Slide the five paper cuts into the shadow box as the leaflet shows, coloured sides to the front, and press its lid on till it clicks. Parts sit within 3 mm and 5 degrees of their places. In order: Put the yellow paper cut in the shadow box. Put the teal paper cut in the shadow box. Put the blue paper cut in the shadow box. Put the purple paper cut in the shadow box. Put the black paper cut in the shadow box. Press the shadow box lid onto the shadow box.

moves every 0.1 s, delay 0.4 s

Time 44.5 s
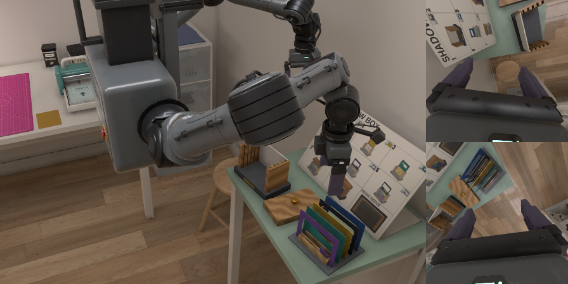C536 R572666442505600505498505400094e520580382 L576667559507599492400507501094e498590583

hold
B498501496
B492502485
B484504471
B477506457
B471508446
B466510437
B463511431
B461512428
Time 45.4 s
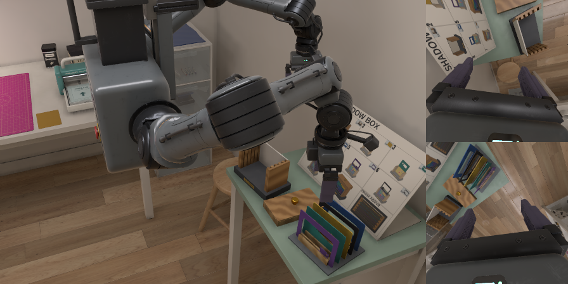C536 R561666431506600505490505401094e505580376 L575667548506599492401507509094e499590578

B462511429
B464511432
B467510438
B472508447
B478506459
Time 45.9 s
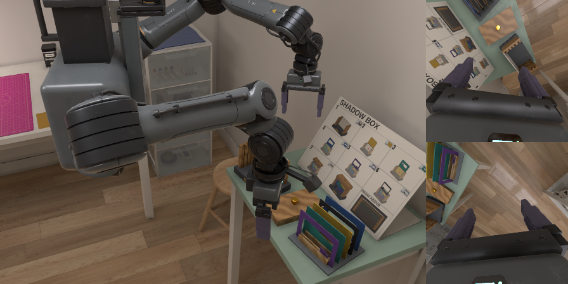C536 R522666403507600503465505407094e453580364 L565667512504599490406507534094e499590560

B485504472
B493502487
hold
hold
hold
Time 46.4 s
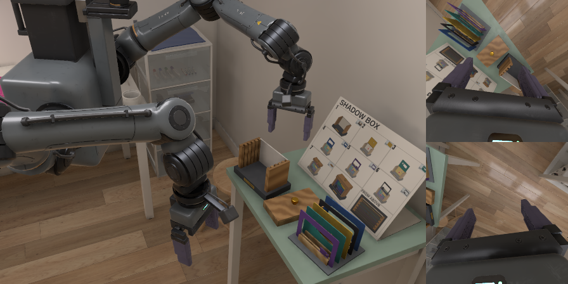C536 R490666390507600502448505415094e416580364 L553667489502599490414507551094e497590549

hold
hold
hold
L505507495496496500460
L510514491493491500460
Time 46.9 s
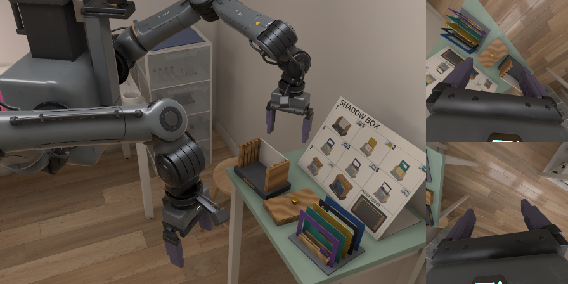C536 R490666390507600502448505415094e415580365 L553667489502599490414507551094e497590549

L513519489491488501460
L514520486489487501500
L516521485488487500460
L516521485488487500460
L516521486488486500463
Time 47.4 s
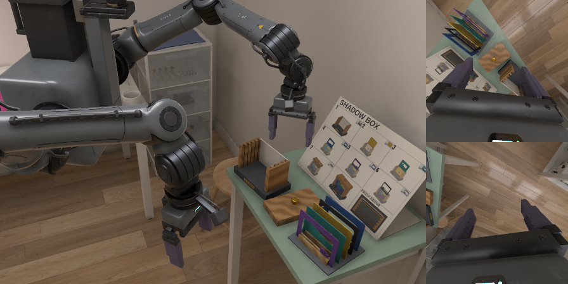C536 R490666390507600502448505415094e415580365 L556672485503598481409511540082e500595551

L516521486488486500500
L516521486488487500500
L516521486488487500500
L517520486488486500500
L517520486488486501500
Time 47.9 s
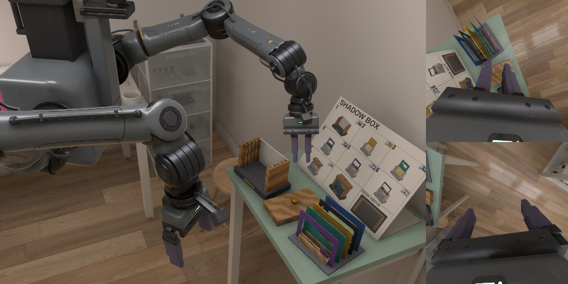C536 R490666390507600502448505415094e415580365 L564682478509593464402515516017e505607556

L516521487488487501500
L516520487489487500500
L517520487489486500500
L517520487488486500500
L517521487488486500500
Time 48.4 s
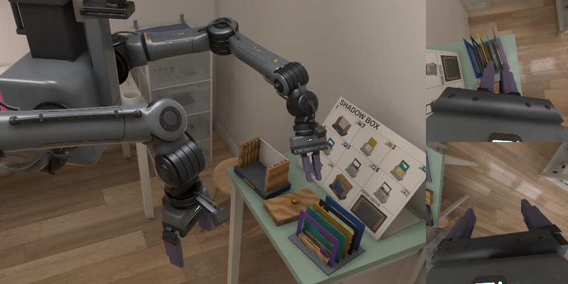C536 R490666390507600502448505415094e415580365 L574695470520582446402514484016e508625561

L516520488489487500500
L516519488489488500500
L515517489490488500500
L511513491492491500500
L507509494494494500500
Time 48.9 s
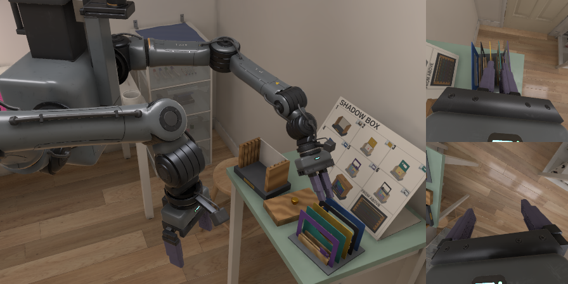C536 R490666390507600502448505415094e415580365 L583706463535570437410506457016e509640560

L504504498
L501501500499499499500
hold
hold
L501507499
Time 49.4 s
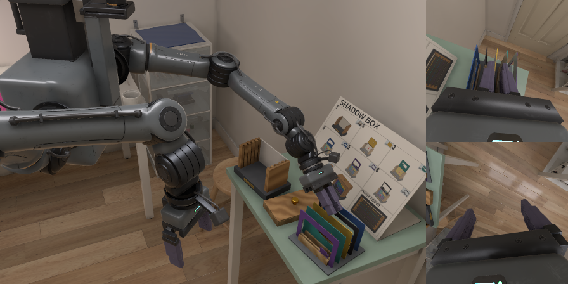C536 R490666390507600502448505415094e415580365 L589713459544562435417499444016e508649557

L501514499501500500500
L500515499
L500512500500500500484
L500508500
hold
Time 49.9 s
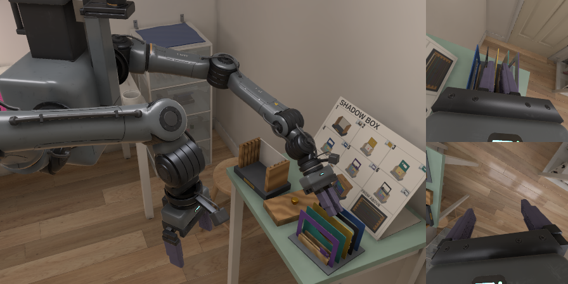C536 R490666390507600502448505415094e415580365 L589716459544562435417500444016e508651556

L500501500
hold
hold
hold
hold
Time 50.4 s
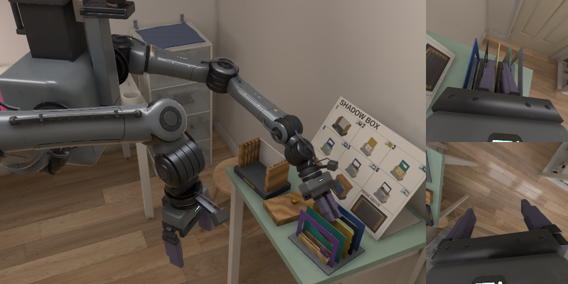C536 R490666390507600502448505415094e415580365 L589719458544562435417500444005e507653555

hold
L500488500
L500473500
L501459500
L500452500
L499447501
L497447505
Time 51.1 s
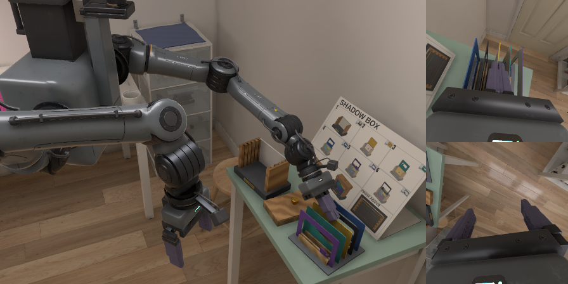C536 R490666390507600502448505415094e415580365 L589716458544562435417500444001e508650556

L493453517
L487463530
L481479542
L478492548
L477500550
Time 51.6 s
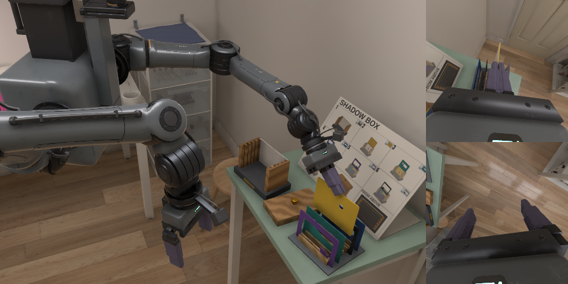C536 R490666390507600502448505415094e415580365 L588691459544562435417500444001e509638561

L476502550
L476504550500501501500e474499548
L477504551e471498545
L477504551500501500500
L477503550
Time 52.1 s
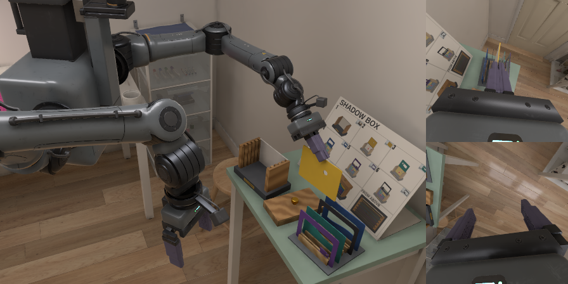C536 R490666390507600502448505415094e415580365 L577680484545562435417501444001e499633592

L476503550
L477502550
L478503548500501501500
L480503545
L484502535
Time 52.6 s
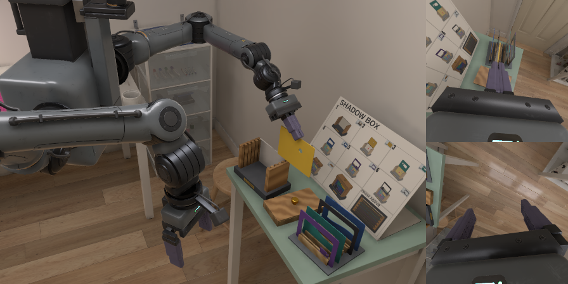C536 R490666390507600502448505415094e415580365 L564682512544562435417501444001e481634615

L489502524
L495501511
L499500503
hold
hold
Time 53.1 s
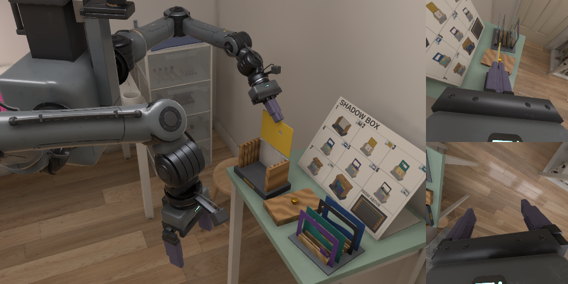C536 R490666390507600502448505415094e415580365 L554683534543562435417500445001e465634626

L501508500
L502515500
L501517500
L500516500
L500516500
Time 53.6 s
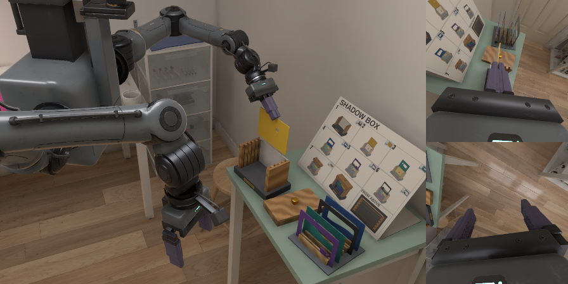C536 R490666390507600502448505415094e415580365 L553683537543562434416500445001e462635628

L500519500
L500526500e504504498
L500533500e505505497
L500536500
L499535500
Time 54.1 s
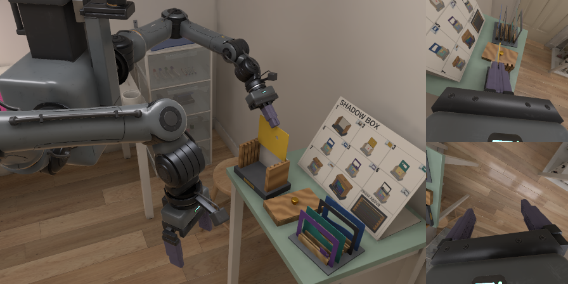C536 R490666390507600502448505415094e415580365 L553691537543562434416500445001e463636627

L500526500
L500517500500500499510
L500509501500500500507
L500504500
hold
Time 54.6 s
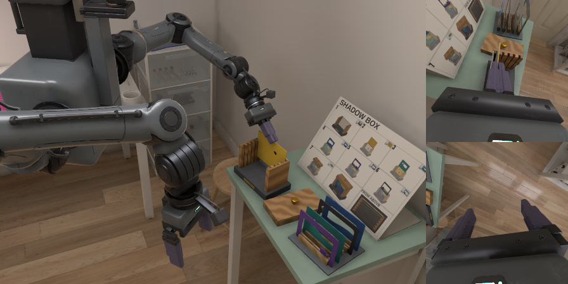C536 R490666390507600502448505415094e415580365 L553710537543562434416500445001e466641625

hold
hold
hold
hold
L502488495500500500510
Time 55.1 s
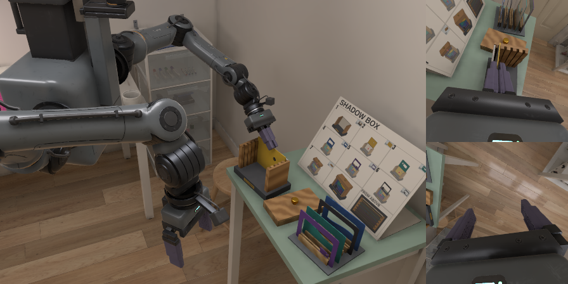C536 R490666390507600502448505415094e415580365 L553714537543562434416500445005e467642625

L505477488
L511479473
L515487458
L518495450e535501474
L518499449e537501469
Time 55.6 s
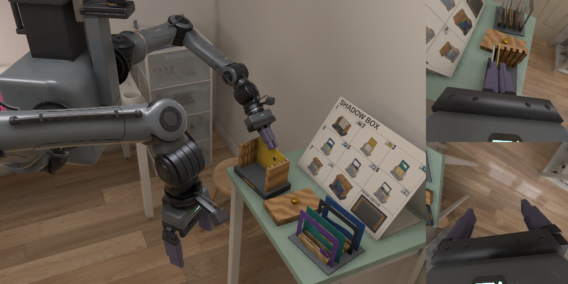C536 R490666390507600502448505415094e415580365 L554710535543562434416500445005e468641624

L518500450
L518501450
L519503451
L518504451500499500500
L517505451
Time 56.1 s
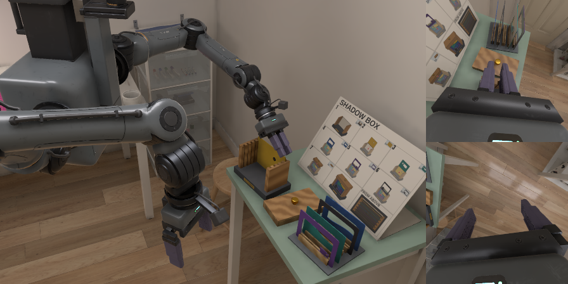C536 R490666390507600502448505415094e415580365 L562706511543562434416500445015e486642610

L517506451
L518507451
L518507451
L517508453501499500500
L516508458
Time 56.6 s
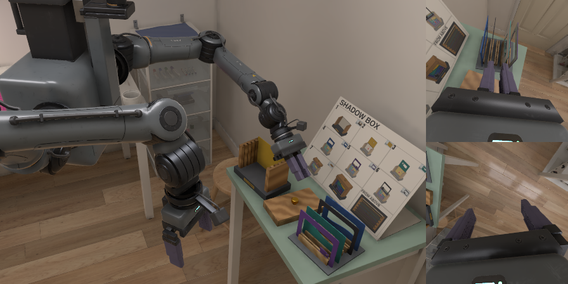C536 R490666390507600502448505415094e415580365 L572708484543562434417499445015e501646586

L512507468
L508505479
L504503490
hold
hold
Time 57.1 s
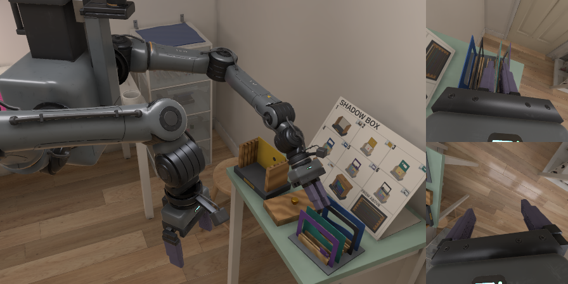C536 R490666390507600501448505415094e415580365 L582712459543563435417500444015e507649560

hold
hold
hold
L501506500
L501513500
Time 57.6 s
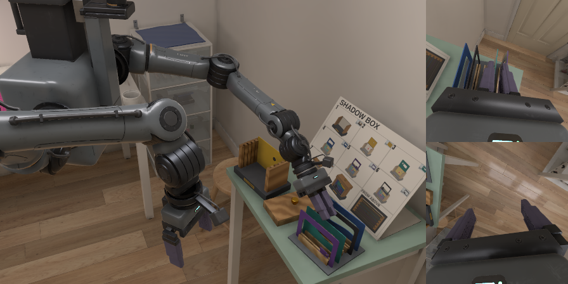C536 R490666390507600502448505415094e415580365 L583713455543563435417500444015e508650557

L500515500
L500511500500500499484
L500507500
L500504500
hold
hold
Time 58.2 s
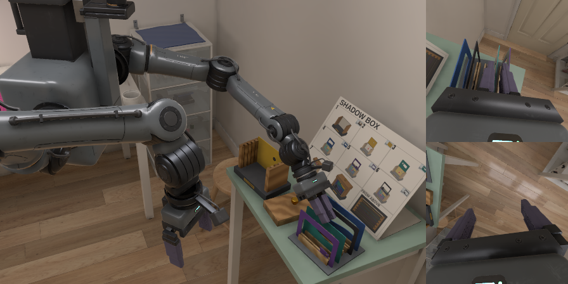C536 R490666390507600502448505415094e415580365 L583717455543563435417500444015e507652556

hold
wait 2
L500488500
L500473500
L501459500
L500452500e504471508
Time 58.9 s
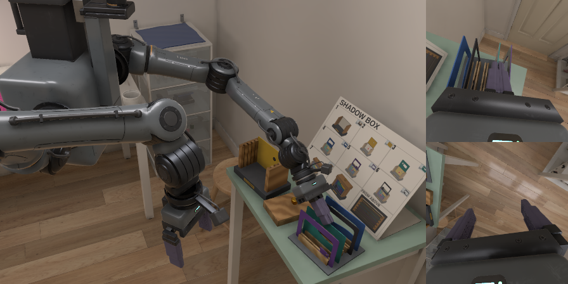C536 R490666390507600502448505415094e415580365 L583719455544563435417500444001e507653555

L499447502
L497447505
L493454517
L487463530
L483478543
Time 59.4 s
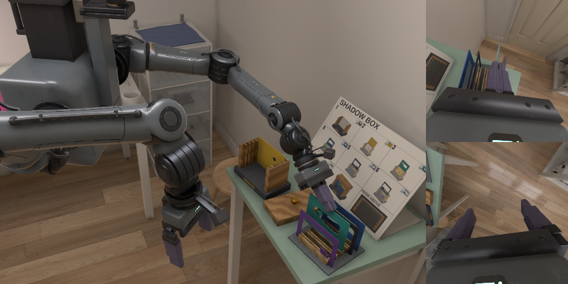C536 R490666390507600502448505415094e415580365 L583700455544562435417501444001e509641560

L480492549
L478501551500501501500
L478503551
L479503551
L479503551
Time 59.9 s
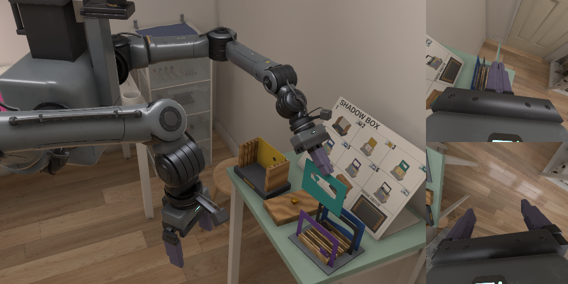C536 R490666390507600502448505415094e415580365 L577680470544562436417501444001e504633581

L478504552
L478504552500501500500e464499542
L478503552
L479502550
L480503549
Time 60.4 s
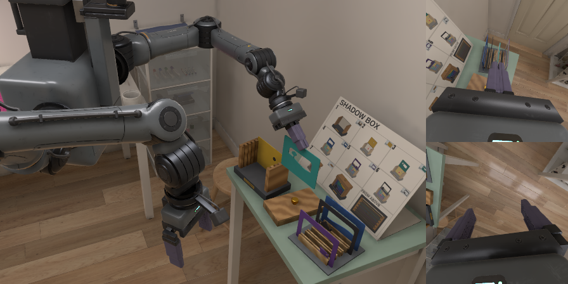C536 R490666390507600502448505415094e415580365 L565681498544563435417500444001e489634606

L482503545
L486502535
L490501523
L495501512
hold
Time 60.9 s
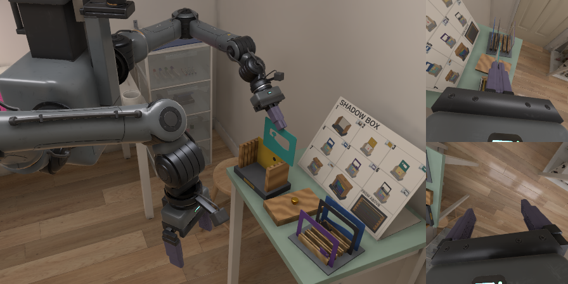C536 R490666390507600502448505415094e415580365 L553682526544562435417501445001e468634625

L500500500
hold
L500501500
L500508500
L500515500
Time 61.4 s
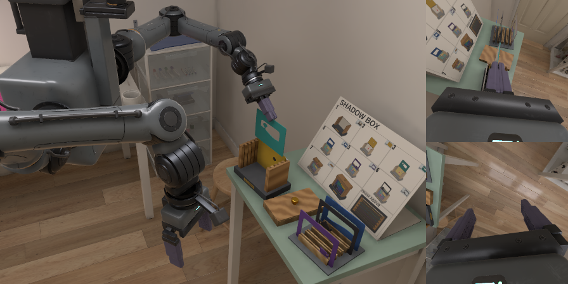C536 R490666390507600502448505415094e415580365 L550683535543563435417500445001e462634628

L500517500
L500515500
L500515500
L500519500
L500527500
L500533500
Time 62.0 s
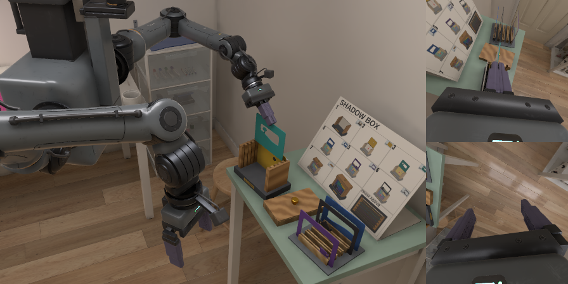C536 R490666390507600502448505415094e415580365 L550688535543563435417500445001e462636628

L500536500
L500535500e507506496
L500526500
L500516501500500500510
L500509500500500500507
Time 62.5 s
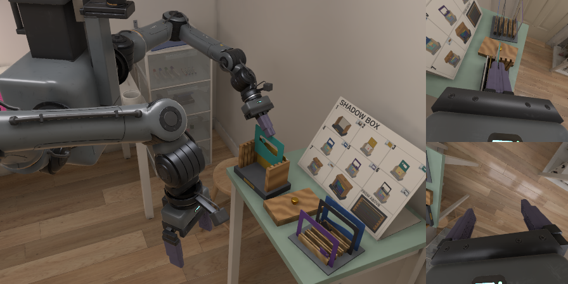C536 R490666390507600502448505415094e415580365 L550703534543563435416500445001e464640626

L500504500
hold
hold
hold
hold
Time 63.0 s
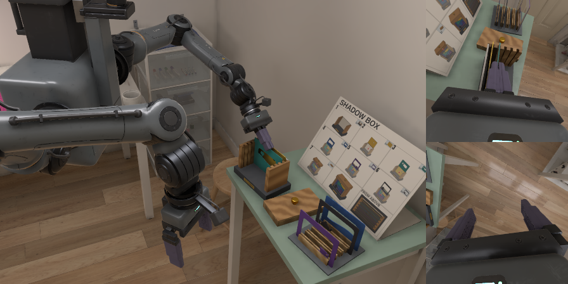C536 R490666390507600502448505415094e415580365 L550713534543562435416500445010e466642625

hold
hold
L503488495500500500510
L508478489
L518479477
L525487465
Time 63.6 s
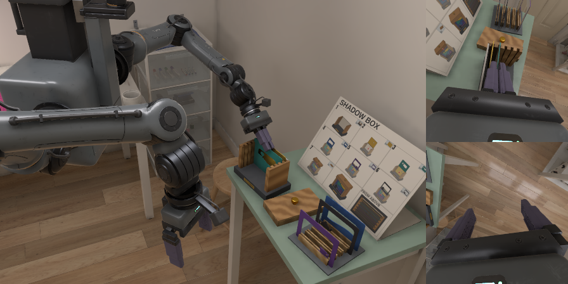C536 R490666390507600502448505415094e415580365 L550714535543562435416500445005e466642625

L530494458
L531498458
L530501459
L530502459
L531503458499499500500
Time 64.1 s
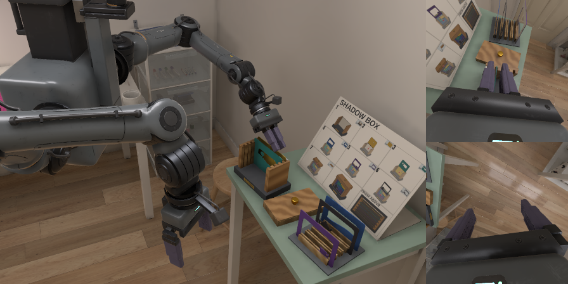C536 R490666390507600502448505415094e415580365 L560705520543562435416500445015e478642617

L531504458
L530505459
L530505459
L530506459500499499500
L530507459
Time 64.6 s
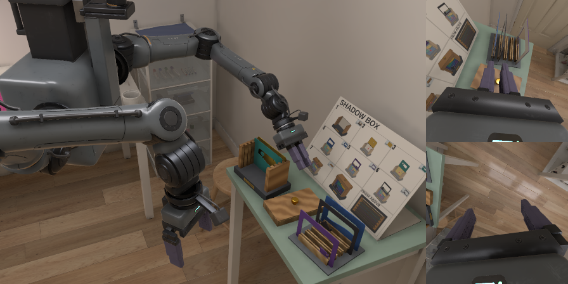C536 R490666390507600502448505415094e415580365 L577707497543562434417499445015e496645596

L529508462
L527508465
L520507473
L513505482
L507503493
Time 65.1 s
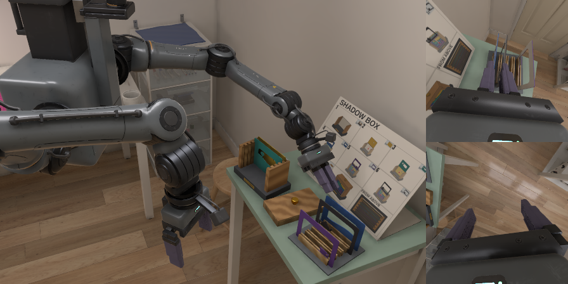C536 R490666390507600502448505415094e415580365 L592710477543562435417500444015e505648573

hold
L501500501
hold
L500501500
L500507500
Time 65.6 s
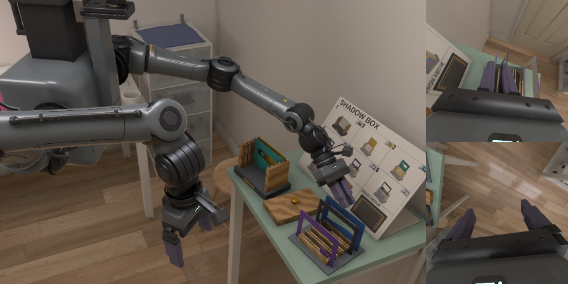C536 R490666390507600502448505415094e415580365 L600713466544562435417500444015e508650552

L501513501
L500514500
L500511500500500500484
L500508500
hold
L500501500
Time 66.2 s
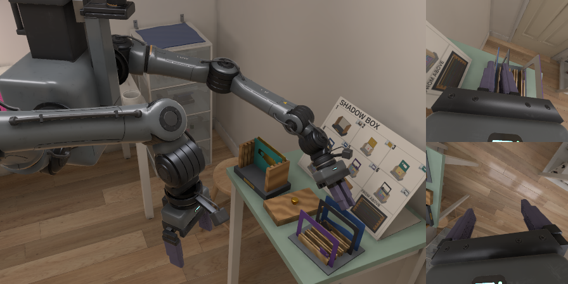C536 R490666390507600502448505415094e415580365 L600716466544562435417500444015e507652550

hold
hold
hold
hold
hold
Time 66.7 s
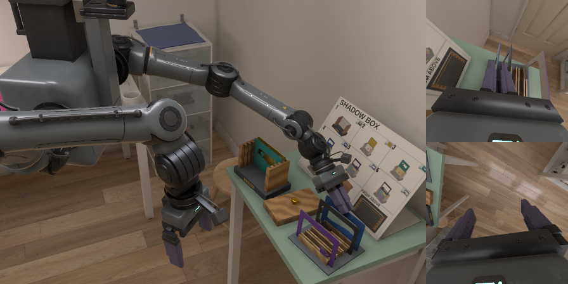C536 R490666390507600502448505415094e415580365 L600719466544562435417500444002e507653549

L500488500
L500474500
L501460500
L501452500
L499447501
L496447504
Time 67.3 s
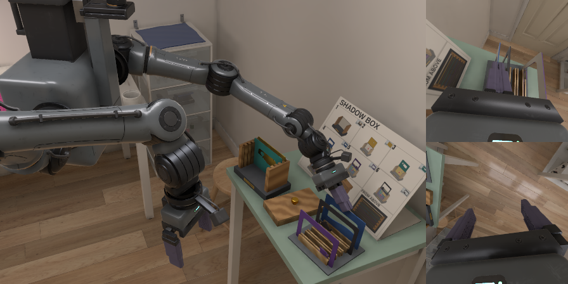C536 R490666390507600502448505415094e415580365 L600714466544562435417500444001e508650551

L489453514
L480462525e495478543
L472478535e490487553
L467492540e485497557
L465500542e481501557
